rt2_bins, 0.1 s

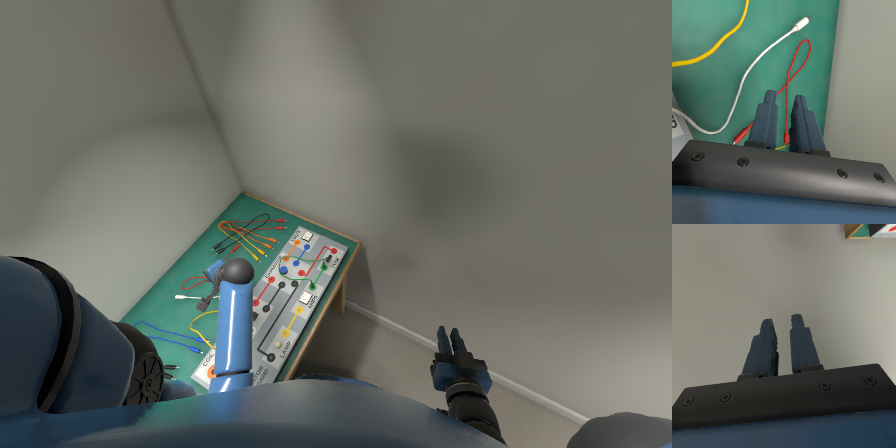R 284 -216 255, 87 0 -49, 0 100 0, 18. L 367 430 122, 13 62 -77, 45 66 60, 18. Base. Camera 101 11 900, 57 9 -82, 16 -99 0

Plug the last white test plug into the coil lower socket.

0 128 128 128 128 128 128 205 131 136 126 127 140 119 205 128 128 128
